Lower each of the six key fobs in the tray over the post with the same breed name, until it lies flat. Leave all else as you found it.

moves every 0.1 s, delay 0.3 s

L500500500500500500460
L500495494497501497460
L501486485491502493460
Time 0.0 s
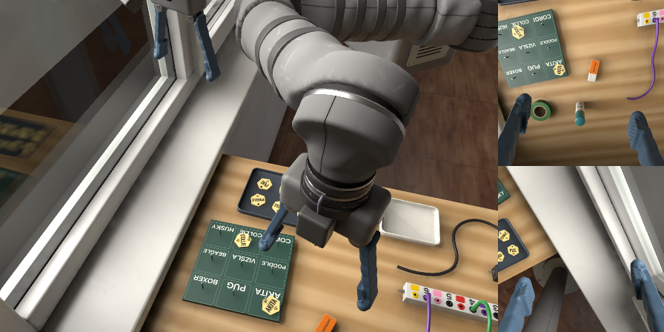C547 R469613422500600500417500556124e501508488 L522615310500600500583500444124e508568390

L504473473483503485500
L506460465476505477500
L507451463470506470460
L505444466467506465460
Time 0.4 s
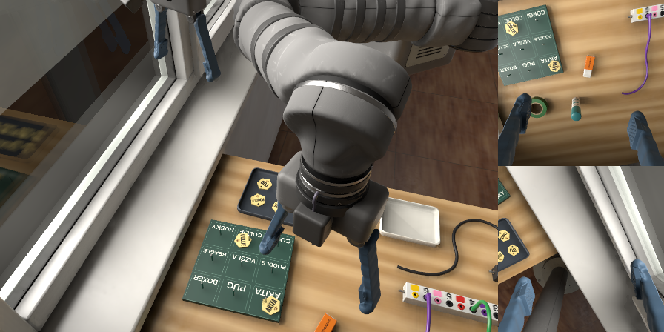C547 R469613422500600500417500556124e501508488 L523612307505600494582493443117e507569390

L502440473466506461460e502558505
L497437481466507459460e507567499
L491437489467508458460e514572492
L484437496468508457485e518568491
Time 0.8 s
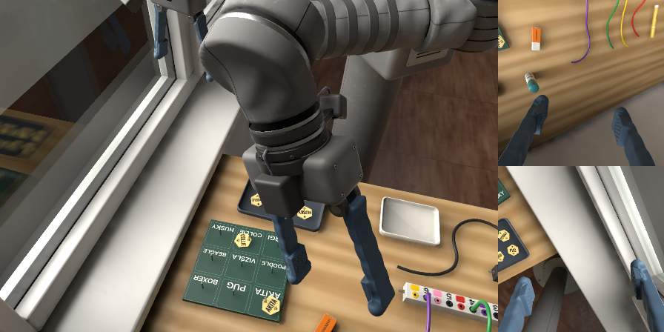C547 R469613422500600500417500556124e501508488 L525595295537585461567447448083e507579393

L478438501469508456500
L472440505470508456500
L466443508472508455500
L462445510474507453500
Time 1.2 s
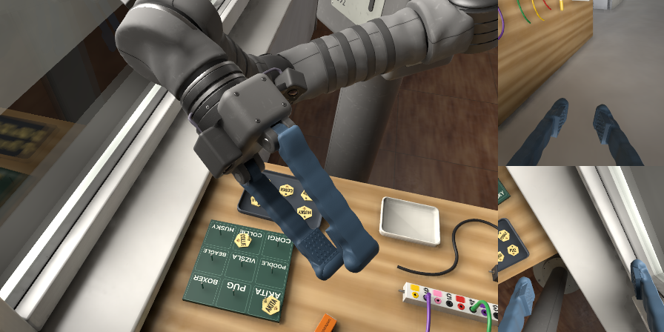C547 R469613422500600500417500556124e501508488 L522574291563538433526408472034e510601391

L458448512474504452500
L455449514474502452500
L453451517474500453500
L452453520474498453500
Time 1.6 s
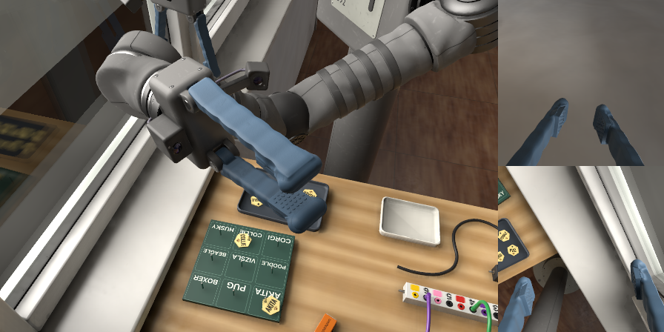C547 R469613422500600500417500556124e501508488 L511554294562480424473404503034e517618388

L453457524473495453500
L454462527471492454500e542517455
L456470531470490455500e545513452
L458478534469488457500
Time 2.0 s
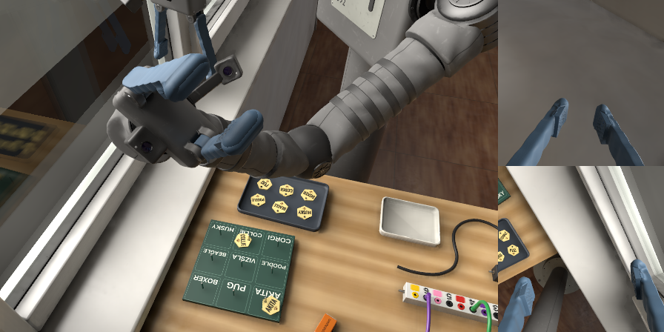C547 R469613422500600500417500556124e501508488 L495537299537431437427437527034e528629377

L460488537469486458500
L462497540468484459500
L463507542467482460500
L463514542466481462500
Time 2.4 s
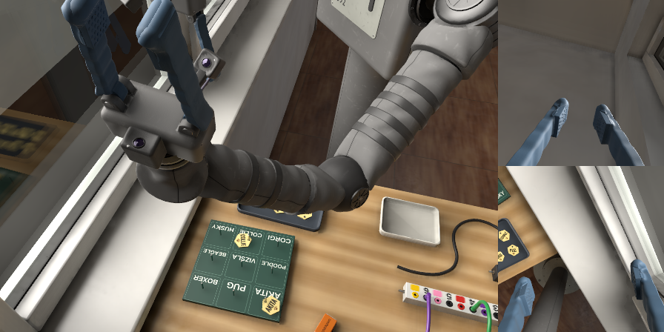C547 R469613422500600500417500556124e501508488 L480527310498405468404492528034e542634362

L464523541466479464500
L466529539465478465500
L469535538463476468500
L473539535461476470500
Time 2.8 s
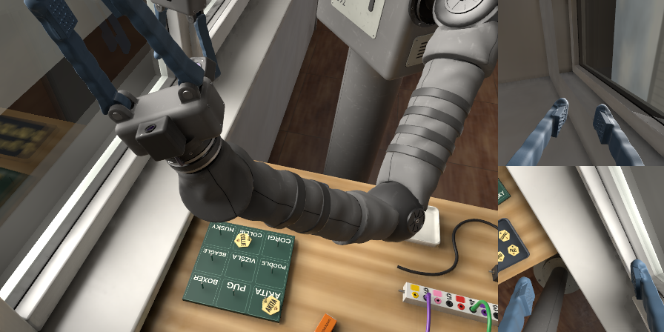C547 R469613422500600500417500556124e501508488 L466529324458409499409542501034e560633346

L476544534459476474500
L480547533458476477500
L485552533456476480500
L489555532455476482500
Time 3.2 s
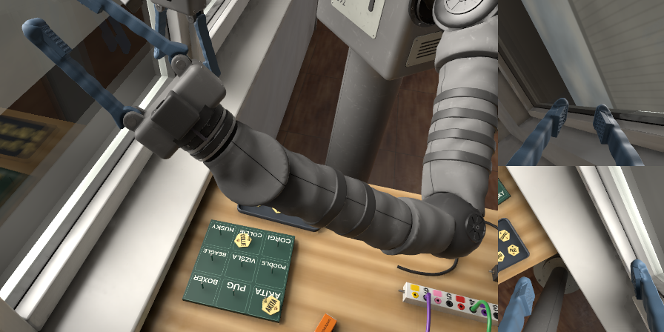C547 R469613422500600500417500556124e501508488 L455541337425435515436563455034e576624334

L495559530454477483500
L499563529454478484500
L503568528454480484500e514471489
L506572528455481483500e506474491
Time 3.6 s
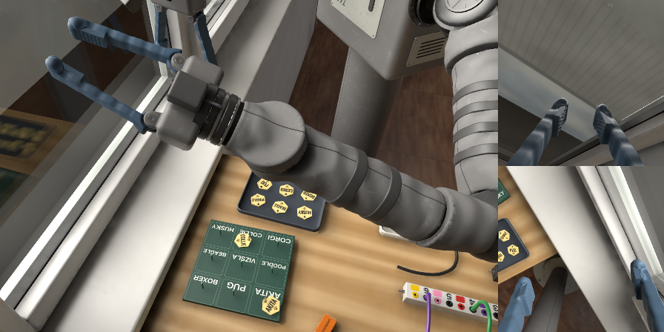C547 R469613422500600500417500556124e501508488 L450557347410461517465544418034e586614327

L508574528456483479500e497474493
L509577528458486473500
L511577527460492467500
L514577525463497462500
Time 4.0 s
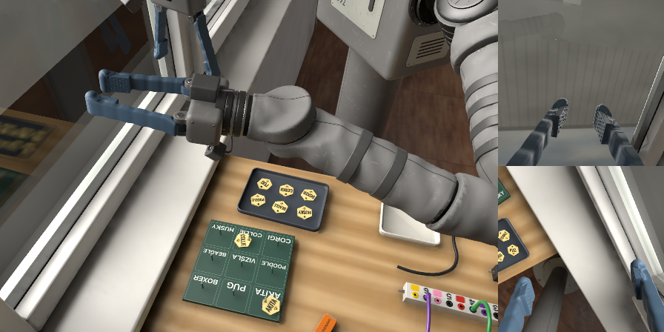C547 R469613422500600500417500556124e501508488 L450583358401489505496491401034e591605323

L520573521466503459500
L526569518469508457500
L535563516472512456500
L543557516475516455500
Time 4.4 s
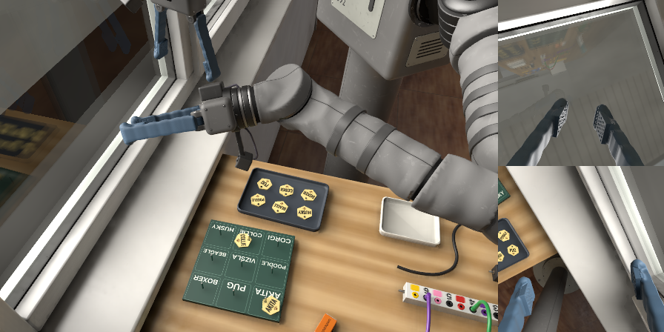C547 R469613422500600500417500556124e501508488 L454609367404526492493448415034e585598322

L552551516477519455500
L558547515480522455500
L564543513483523455500
L567540511486524455500e475478507
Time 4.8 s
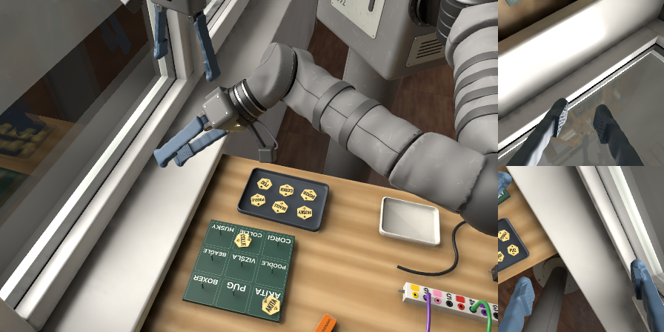C547 R469613422500600500417500556124e501508488 L466631373427567489452437439034e576591322

L566536508489523458500
L561533506492521461500
L549532504495516468500
L535532503497511476500
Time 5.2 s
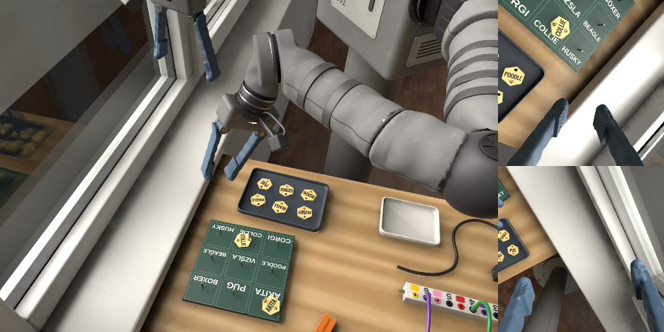C547 R469613422500600500417500556124e501508488 L488646377466593487412464470034e568583324

L521531502499506486500
L510528501499503493500
L503520500
hold
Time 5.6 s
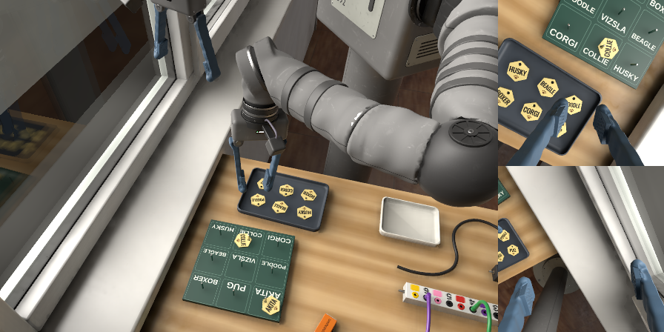C547 R469613422500600500417500556124e501508488 L505657378498599485401496490034e562581326

L500504500
hold
hold
hold
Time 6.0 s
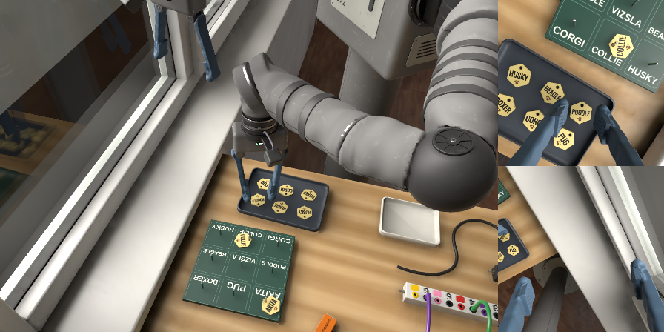C547 R469613422500600500417500556124e501508488 L506663379501599484400500492034e560585327

L500501500
L499504500
L499506500
L499507500
L499507500500499500500
L500507500
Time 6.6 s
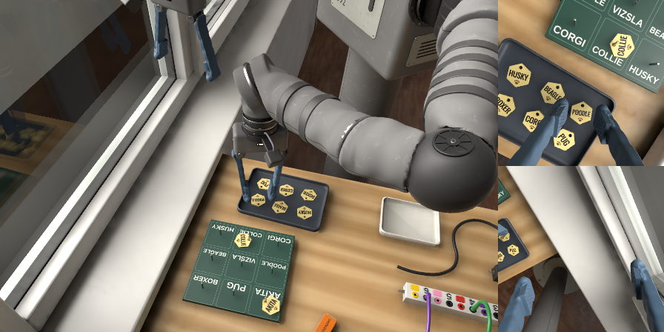C547 R469613422500600500417500556124e501508488 L506664379501599484400500492034e560586327

L500506500
L500505500
L500504500
L500504500
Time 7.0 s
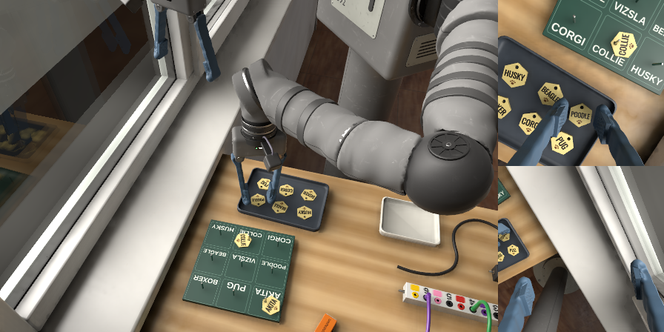C547 R469613422500600500417500556124e501508488 L506666379502599484400500491034e559587327

L500504500
L500504500
L500500500
hold
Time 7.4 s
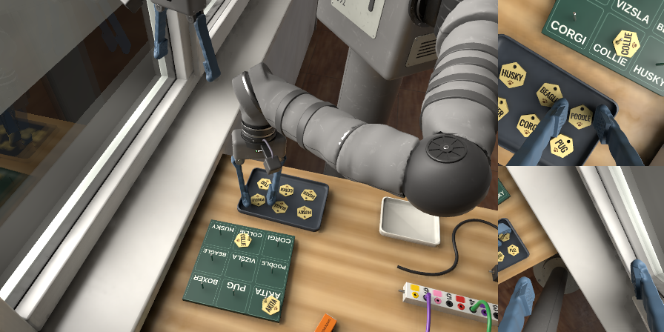C547 R469613422500600500417500556124e501508488 L506668379502599484400500491034e559588327

hold
hold
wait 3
L500503500
L500505500501500500490
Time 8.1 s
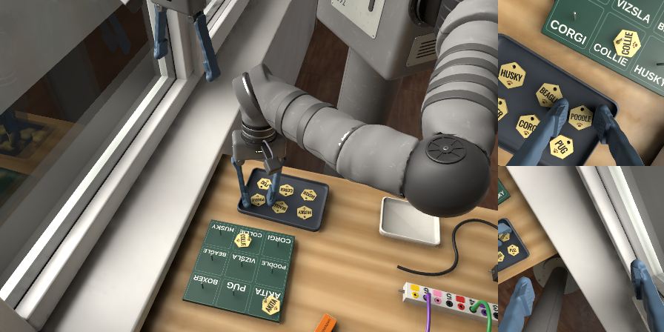C547 R469613422500600500417500556124e501508488 L506668379501599484400500491034e560588327

hold
L500505500
hold
hold
L500505500500500500496
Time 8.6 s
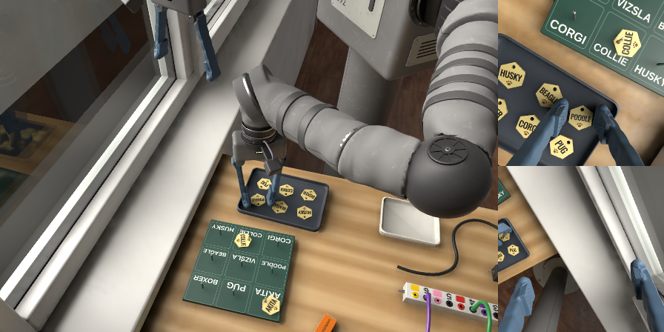C547 R469613422500600500417500556124e501508488 L506669379501599485400500491034e560589327

hold
hold
L501503500
L501493500
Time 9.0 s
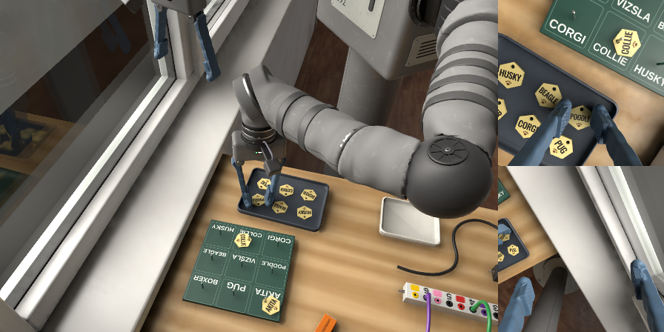C547 R469613422500600500417500556124e501508488 L506669379501599485400500491026e560589327

L501482499500501499500
L501473491500503500500
L503472480500506500500
L505481464500510500500
L507491454500514499500
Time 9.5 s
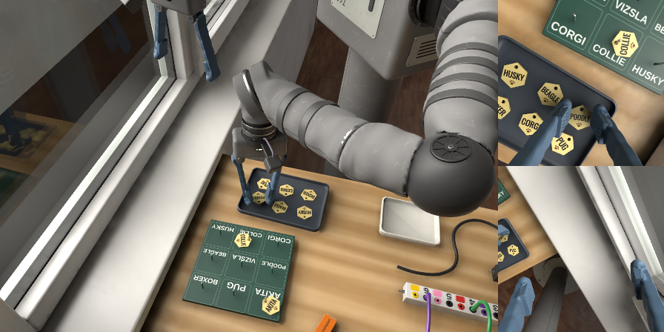C547 R469613422500600500417500556124e501508488 L506665378501599485400500492026e560587327

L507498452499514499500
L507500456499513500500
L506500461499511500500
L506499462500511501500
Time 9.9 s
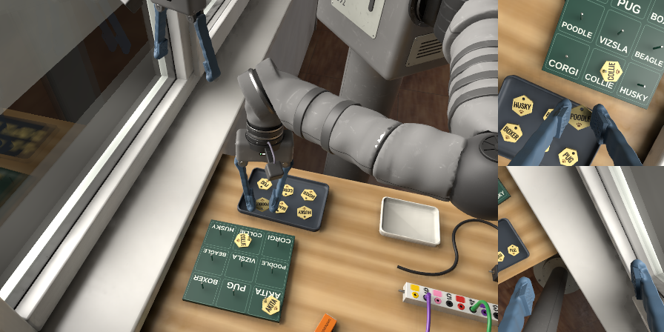C547 R469613422500600500417500556124e501508488 L508659366500599485400500504026e570584323

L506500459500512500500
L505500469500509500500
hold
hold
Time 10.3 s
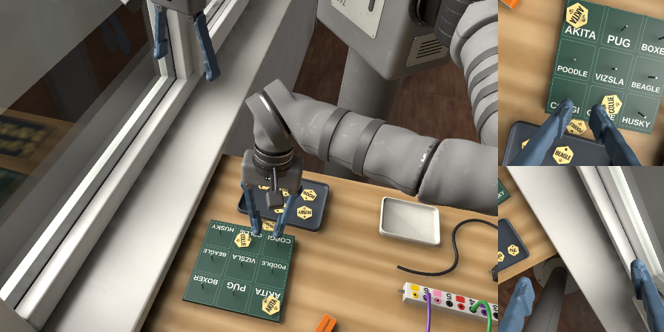C547 R469613422500600500417500556124e501508488 L510659352497599485402500518022e582585320

hold
hold
L500500507494499502506
L500500513487499503511
L501500520481498505500
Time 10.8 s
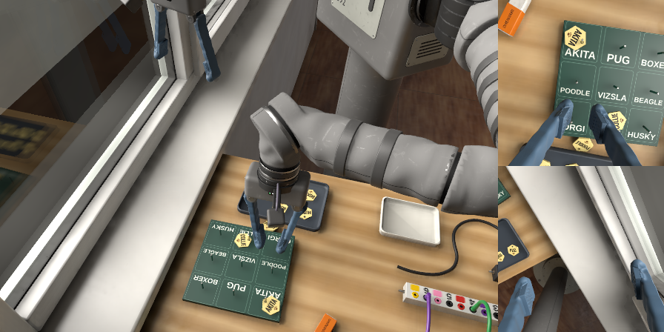C547 R469613422500600500417500556124e501508488 L511659346497599486403500524022e588585320

L500500521479498505510
L501500522479498505500
L500500521479498505504
L500504521479498505500
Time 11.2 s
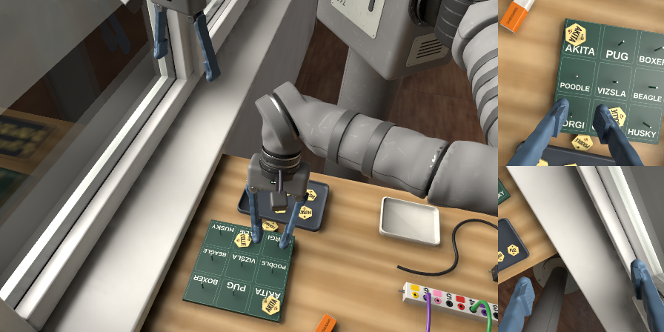C547 R469613422500600500417500556124e501508488 L511659350494596474403500523033e584585320

L500509519480498504500
L500515514486499503500
L500517508
L500513502
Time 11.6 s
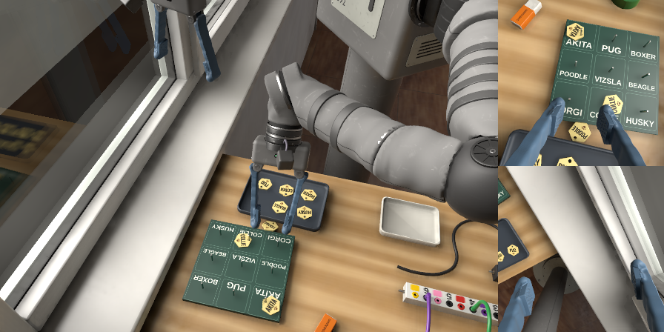C547 R469613422500600500417500556124e501508488 L512659357489586450402500521043e567585324

hold
L500502500500499500500
hold
hold
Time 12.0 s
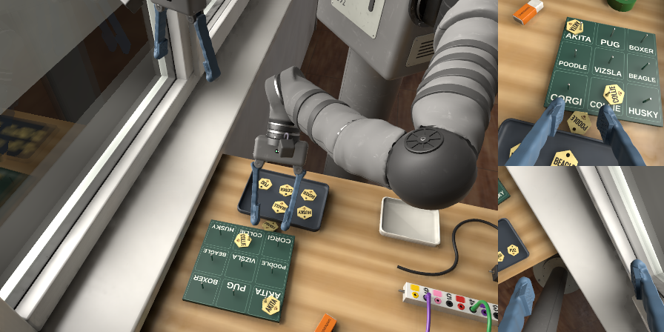C547 R469613422500600500417500556124e501508488 L512665361488579440402500520043e556587329

hold
hold
L500502501498500500500
L500504501496500501500
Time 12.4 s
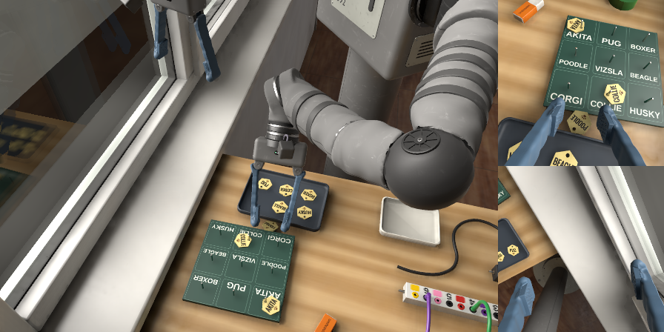C547 R469613422500600500417500556124e501508488 L512665361488579440402500519043e555587329

L500505502
L501505501
L501504500
L501504500
L500503500
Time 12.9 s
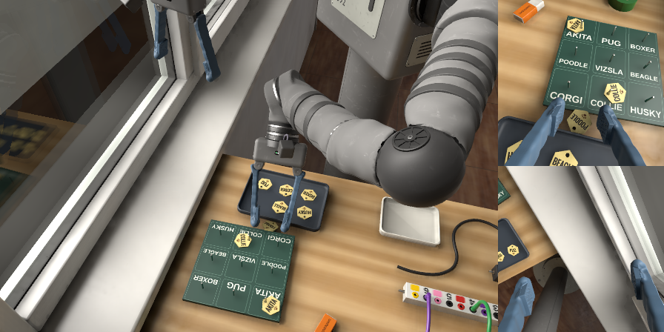C547 R469613422500600500417500556124e501508488 L512666361487577437402500519043e553588331

hold
L499501500
hold
hold
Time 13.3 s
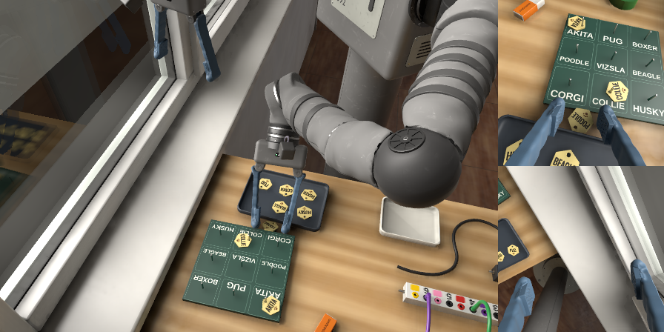C547 R469613422500600500417500556124e501508488 L512667361487577437402500519043e552589331

L500500500
hold
L500500500500500500487
hold
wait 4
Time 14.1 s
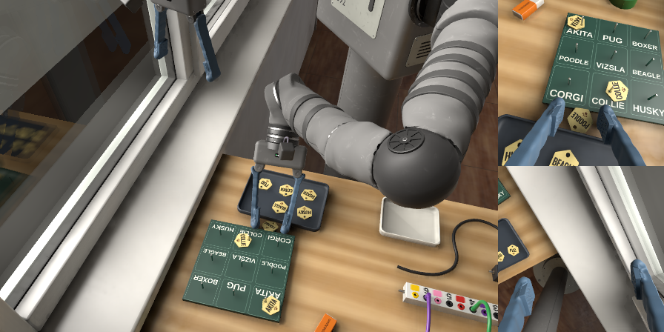C547 R469613422500600500417500556124e501508488 L512668361487577437402500519043e552589331

L500498500500500500497
L500488499500500500497
L500478496501500499497
L499473487503500499497
L498476476507501498500
